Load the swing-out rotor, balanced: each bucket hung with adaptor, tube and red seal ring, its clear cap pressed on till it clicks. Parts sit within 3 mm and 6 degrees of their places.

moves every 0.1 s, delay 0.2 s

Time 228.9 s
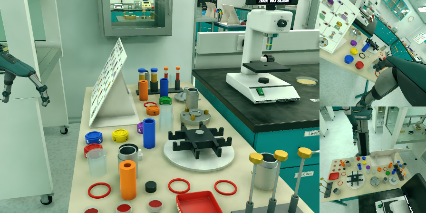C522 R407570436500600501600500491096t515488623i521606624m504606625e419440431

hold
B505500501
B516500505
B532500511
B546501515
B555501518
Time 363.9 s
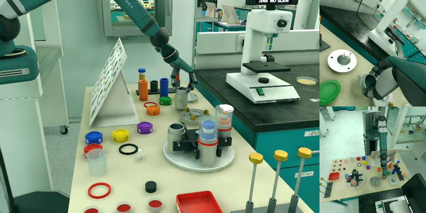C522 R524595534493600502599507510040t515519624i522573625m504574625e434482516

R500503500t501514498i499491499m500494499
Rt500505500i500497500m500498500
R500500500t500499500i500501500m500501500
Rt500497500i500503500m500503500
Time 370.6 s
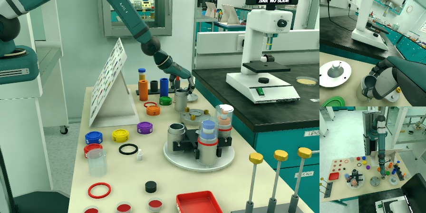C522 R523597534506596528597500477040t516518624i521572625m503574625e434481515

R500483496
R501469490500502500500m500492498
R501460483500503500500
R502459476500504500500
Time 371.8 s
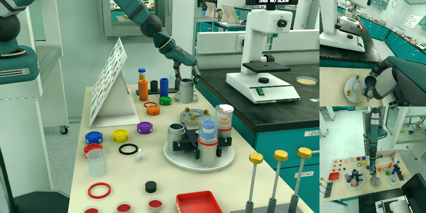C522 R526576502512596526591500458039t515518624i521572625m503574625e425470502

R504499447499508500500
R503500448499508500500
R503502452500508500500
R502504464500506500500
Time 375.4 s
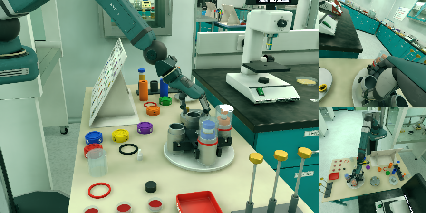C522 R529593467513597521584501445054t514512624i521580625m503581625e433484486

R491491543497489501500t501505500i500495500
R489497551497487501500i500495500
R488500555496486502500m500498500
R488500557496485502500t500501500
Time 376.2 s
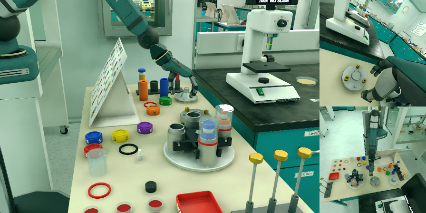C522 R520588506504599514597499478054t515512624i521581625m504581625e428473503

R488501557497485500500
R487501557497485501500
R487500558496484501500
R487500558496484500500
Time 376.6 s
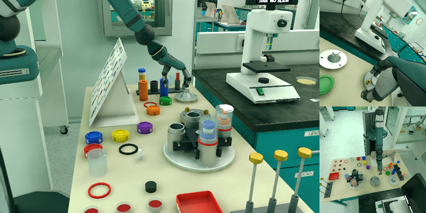C522 R515588525501599510600499496054t515512624i521581625m504581625e427471510

R487501557497485499500
R487501557497485499500
R487501557497485500500
R487501554497485500500
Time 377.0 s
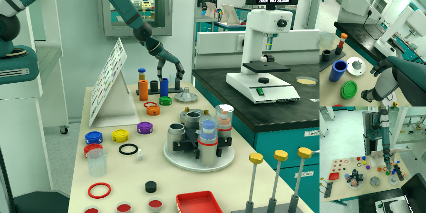C522 R510589548500600505598499519054t515512624i521581625m504581625e425471520

R489501543498489500500
R493500530499492499500
R496499516
hold
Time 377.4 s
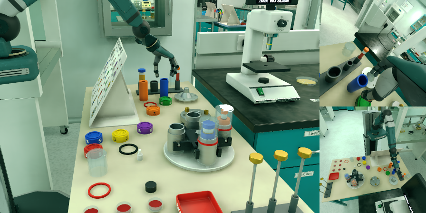C522 R505589568500600500593500538054t515512624i521581625m504581625e423473530

hold
hold
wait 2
R501505500
R501509499
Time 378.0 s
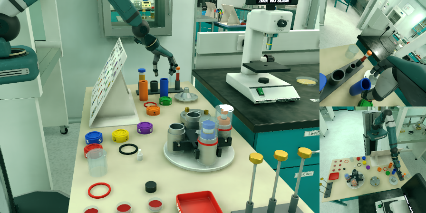C522 R505589570500600500592500539054t515512624i521581625m504581625e423473531

R501512499
R500512499t500505500i500495500m500495500
R500511500
R500509500i500495500m500495500
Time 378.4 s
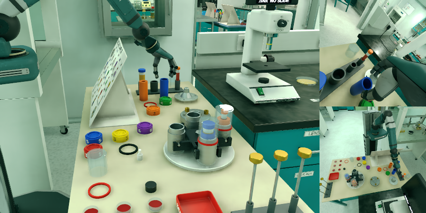C522 R505592569500600500592500539054t515512624i521581625m504581625e425475531

R500506500t500504500i500495500m500495500
R500503500t500504500i500495500m500495500
R500502500t500504500i500495500m500495500
Rt500504500i500495500m500495500
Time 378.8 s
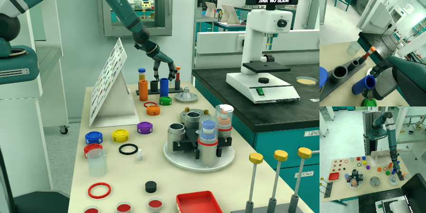C522 R505595569500600500592500539043t515517624i521575625m504575625e426477532

Rt500504500i500495500m500495500
Rt499500500i500499500m500499500
R500499499t500505499i500497499m500499499
R500492498t501511498i500494499m500498499
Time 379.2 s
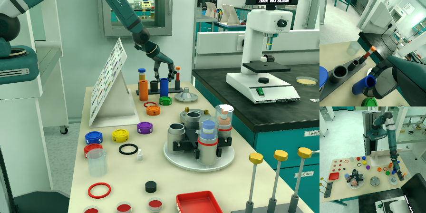C522 R505596570500600500592499539035t515520625i521570626m504570626e426477532

R501483495500501500500t501514497i500492498m500496498
R503469489500502500500
R504460482500503500500t501513498i499491498m500494499
R506460473500505500500
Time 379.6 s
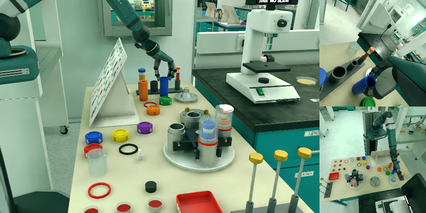C522 R506593569500600500592500538033t515521624i522569626m504570625e425475531

R507469465500507501500
R510480458500508501500t501514497
R512489451500509500500
R512494447500510500500
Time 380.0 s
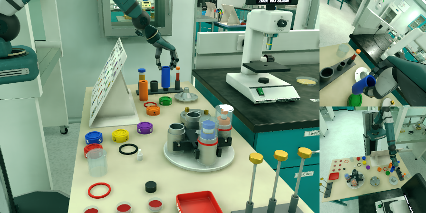C522 R508578558500600500595500532033t515521624i521569625m504569626e419467524

R512494446500510500500
R512494446499510500500
R513494446499510500500
R513494446500510500500
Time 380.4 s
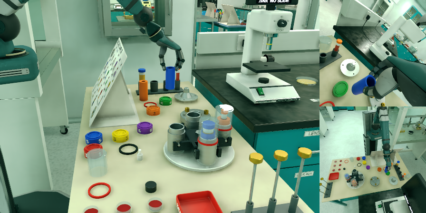C522 R513574536500600501599500516032t515522624i521569625m504569626e419464514

R512494446500510500500
R511494446499509500500
R511494445499509500500
R512494445500509500500
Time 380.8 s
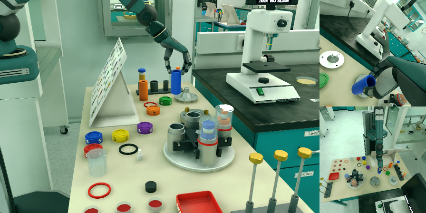C522 R517572517500600501600500504032t515522624i521569625m504569626e420464508

R512493446500510499500
R512494446500509499500
R511495446500509500500
R511496446500508500500
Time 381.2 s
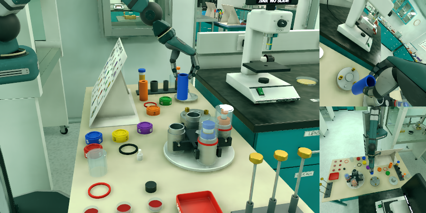C522 R522569495500600500600500490032t515522624i521569625m504569626e421466500

R511497450499508500500
R508500460500506500500
R505501473500504499500
R502500486
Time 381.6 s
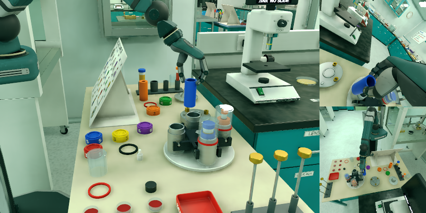C522 R527568474500600500598500478032t515522624i521569625m504569626e424470492

hold
R500500498500500500500
hold
hold
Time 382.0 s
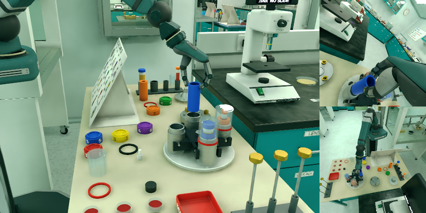C522 R528568467501600500597499475032t515522624i521569625m504569626e425472489

hold
hold
R500502499
R500505499
R501508499
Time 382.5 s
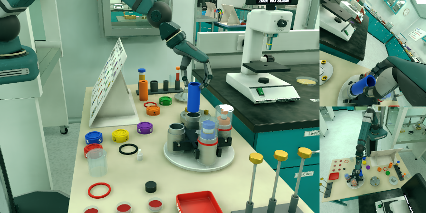C522 R529568467501600500597499475032t515522624i521569625m504569626e425472489

R500509499500500500500
R500509500
R500508500
hold
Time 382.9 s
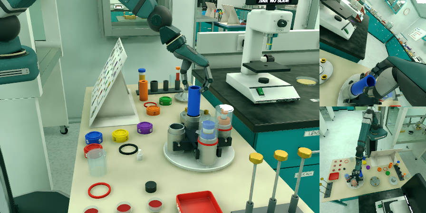C522 R529571466500600500597500474032t515522624i521569625m504569626e426473489

R500502500
Rt500513497
hold
R500500500
R500505500500499500500
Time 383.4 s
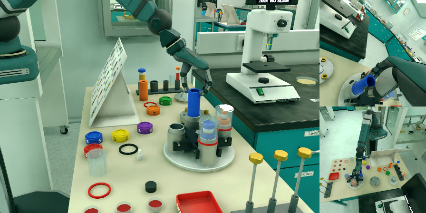C522 R529573466501600500597499474032t515522624i521569625m504569626e427474489

R500512501499499500500
R500520501499498500500
R500524501
R499527501
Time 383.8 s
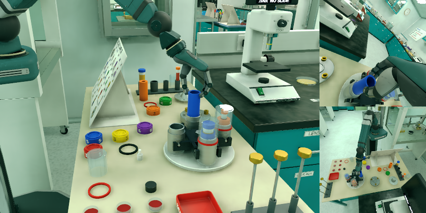C522 R529575466501600500597499475032t515522624i521569625m504569626e428475489

R500526500
R500522500
R500516500
R500509500
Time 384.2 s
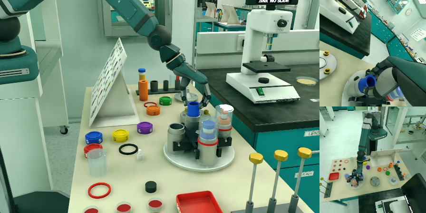C522 R529586467500600499597499476032t515522624i521569625m504569626e432480488

R500505500
hold
hold
hold
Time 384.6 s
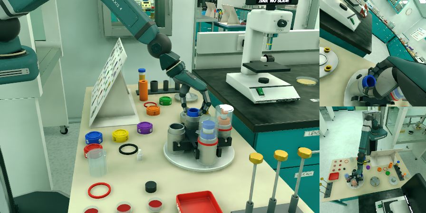C522 R529591466501600499597499476032t515522624i521569625m504569626e433483487

R500501500t500507499i500496499m500497499
Rt500499500i500499500m500499500
Rt500498500i500502500m500502500
R499499500t500496500i500504500m500505500
R499493501t500492500i500511500m500512500
R499484502501501501500i500510500
R496477507505505502500t500497500i500506500m500506500
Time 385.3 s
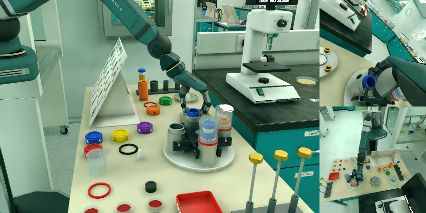C522 R529591467500600499597499476039t515518624i521572626m504573626e433482487

R494473512508509504500
R491476517511511505500m500499500
R490482520512513506500m500499499
R490489521512514507500
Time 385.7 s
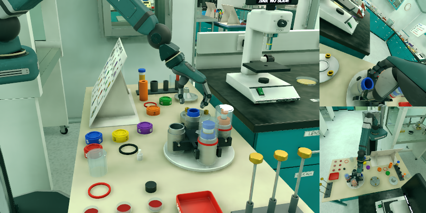C522 R527583469498600505595503470052t515513624i521580626m504581626e430478489

R490494521512515507500
R489496521511515508500
R489497522510515508500
R489497522510515508500
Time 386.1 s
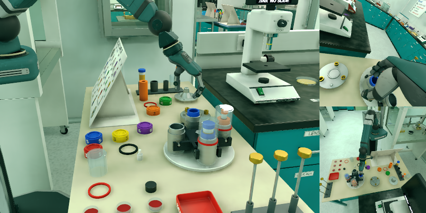C522 R523577478492597523587518454051t515514624i521580626m504580625e427474492

R489497522509516508500
R489497522508516508500
R489498522507516509500
R488499523507516509500
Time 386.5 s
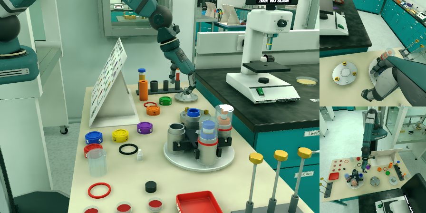C522 R517576489489591540569536438051t515514624i521580626m504580625e426471496

R488498523506516509500
R488498523505516510500
R488499524505517510500
R488500525504517510500
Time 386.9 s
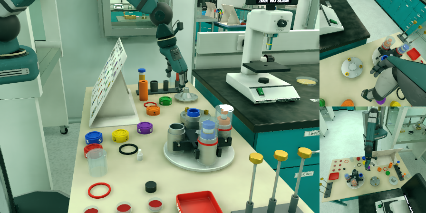C522 R513575498488586550551549429051t515514624i521580626m504580625e426471498

R487500525503517510500
R487500525502517510500
R487500525501516510500
R487500525500516511500
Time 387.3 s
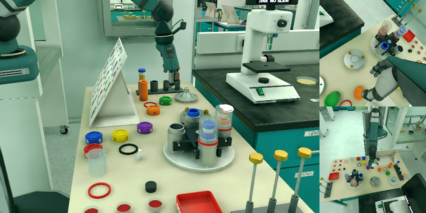C522 R508574508490581558525558423051t515514624i521580626m504580625e426470503

R487500526499516511500
R487500526498517511500
R486500526496516511500
R486501526495516510500
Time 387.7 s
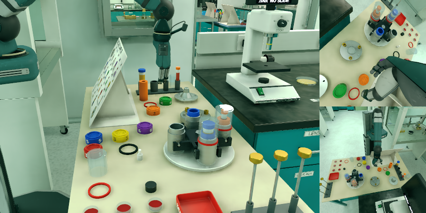C522 R503574519492580560497560420051t515514624i521580626m504580625e427471508

R487501527494516510500
R487501526493515510500
R487502527492515510500
R486503527491514510500
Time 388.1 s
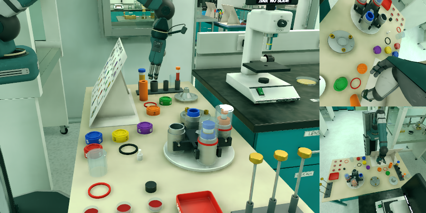C522 R497575530495583556469552420051t515514624i521580626m504580625e428473514

R487503527490514509500
R487503527489514508500
R488505527488513508500
R487510527487512508500
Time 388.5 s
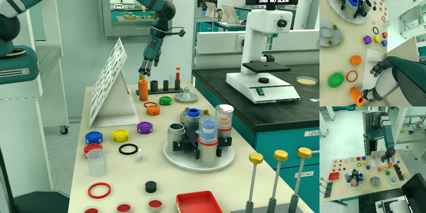C522 R491576541494589546447536424051t515514624i521580626m504580625e430477522

R488516527486512507500
R488521526486511505500
R489523525486510504500
R491519519488508503500
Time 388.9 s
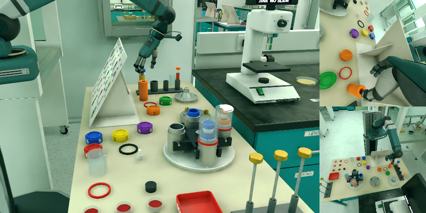C522 R486580552491595530430516430051t515514624i521580626m504580625e432485531

R494513512492505502500
R497506505496502501500
hold
hold
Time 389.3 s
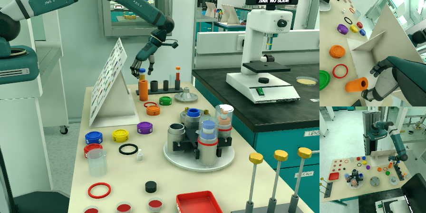C522 R481588561489598514422500438051t515514624i521580626m504580625e435497540

R501500499
R501501499
R501505499500500500500
R502509498
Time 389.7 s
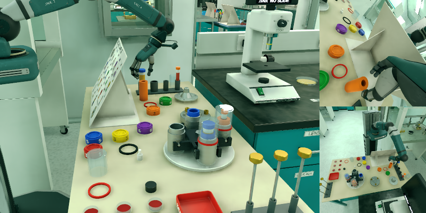C522 R481588561489599513422500438051t515514624i521580626m504580625e435497540

R501512498
R501513499t500505500i500495500m500495500
R500512500
R500509500t500505500i500495500
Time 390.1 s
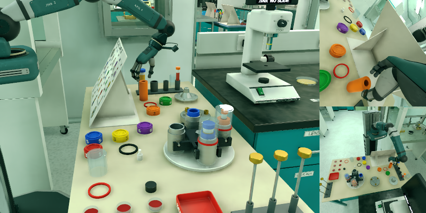C522 R482591560489598514421500438051t515514624i521580626m504580625e436499540

R500506500t500504500i500494500m500496500
R500504500t500504500i500494500m500496500
Rt500504500i500494500m500496500
Rt500501500i500494500m500496501
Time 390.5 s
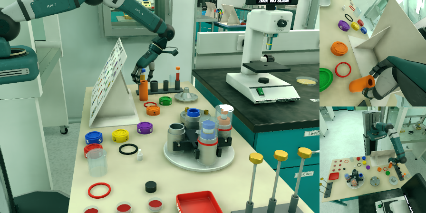C522 R482596560489598514421500438040t515519624i521574626m504575625e437502540

Rt500499500i500499500m500496501
Rm500495500
R500499499500500500500t500502499i500497499m500499499
R501492497501500500500t501509499i500493499m500498499
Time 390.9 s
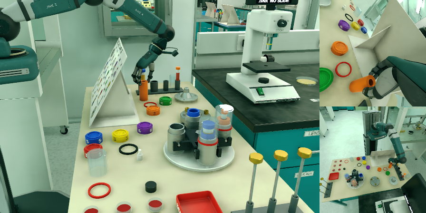C522 R482596560489598514421500438036t515519625i521569626m504569626e437502540

R502482494503498499500t501516497i499489497m500497498
R503468487507496498500t501517497i499489498m500495499
R504459480510494498500t501517496i499488497m500495498
R506462475512492497500t502518496m501494498
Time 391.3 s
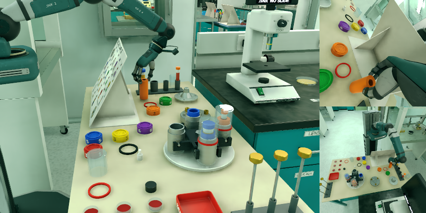C522 R482593559489598515422501437033t515520624i522568626m504569625e436499539

R507472472514490496500
R507484470514488495500i499488496
R507493469514488494500
R508497469513487494500
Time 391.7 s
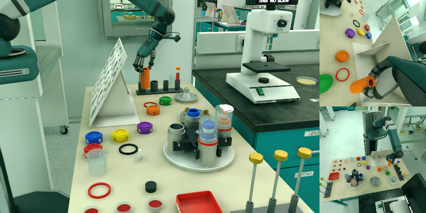C522 R485578550491595531430516431032t515521624i521568626m504569625e432483530

R508497469512487493500
R508497469511487492500
R508497469510486491500
R508497469509485491500
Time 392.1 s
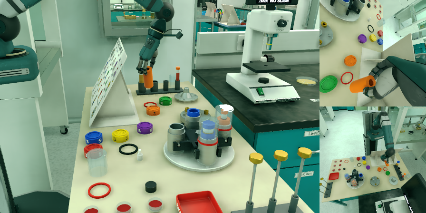C522 R488576537492588547446536424032t515521624i521567625m504568625e429475520

R508497469508485490500
R508497469507485490500
R508497470506484490500
R509497470504484489500
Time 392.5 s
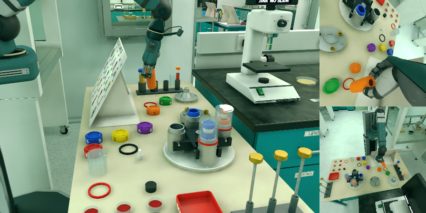C522 R492575524492582557468552421032t515521624i521567625m504568625e425470511

R509497470503484489500
R508497470502483490500
R508497471501483490500
R509496471500483490500
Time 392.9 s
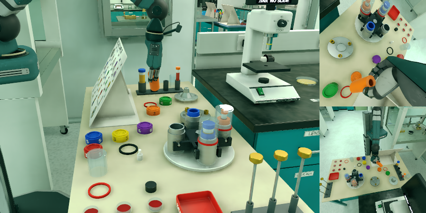C522 R496573509490579560499561420032t515521624i521567625m504568625e422466503

R508496471499483490500
R508496471498484490500
R508497472497484490500
R508496472496483491500
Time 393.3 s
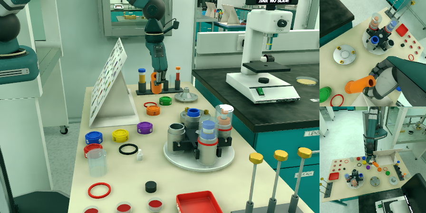C522 R499572499487581558524559423032t515521624i521567625m504568625e421465499

R508496472495483491500
R508496473494483491500
R507496474493484491500
R507496474493484492500
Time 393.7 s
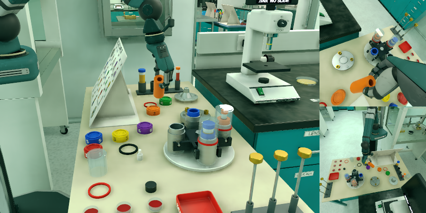C522 R502571487485586549549550429032t515521624i521567625m504568625e419465494

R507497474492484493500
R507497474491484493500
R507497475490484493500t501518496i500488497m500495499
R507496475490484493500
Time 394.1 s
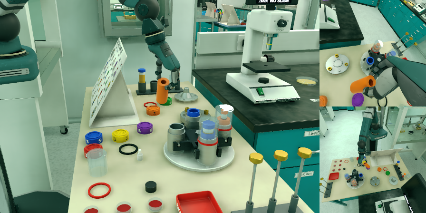C522 R505570474485593534572534440032t515521624i521567625m504568625e418464490

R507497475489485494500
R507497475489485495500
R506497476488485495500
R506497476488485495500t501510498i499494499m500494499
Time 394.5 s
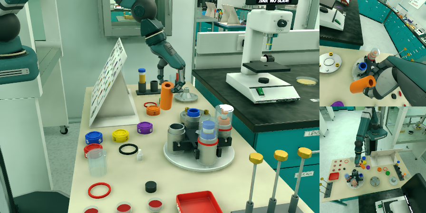C522 R508569464487597519585521452032t514521624i522567625m504569625e417464488

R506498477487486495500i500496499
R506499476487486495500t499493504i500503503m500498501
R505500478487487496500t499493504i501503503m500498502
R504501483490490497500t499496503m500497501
